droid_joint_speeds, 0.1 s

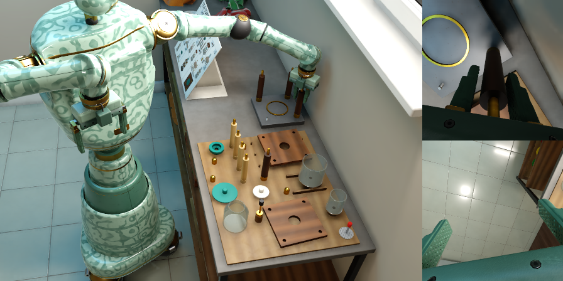R joints 133 37 -102 97 -101 122 -164, 430 -180 489, 1 0 -100, 0 100 0, 110. L joints 46 76 -55 45 118 -88 -82, 333 723 131, 0 0 -100, 96 29 0, 34. Torso joints 400. Base. Camera 1249 -489 1314, -55 45 -70, 61 79 3

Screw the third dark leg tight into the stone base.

[0.00, 0.00, 0.01, 0.01, 0.00, 0.00, 0.01, 0.00, -0.14, 0.15, -0.03, 0.27, 0.05, 0.20, 0.29, 0.63, 0.000, 0.000, 0.000, 0.00]
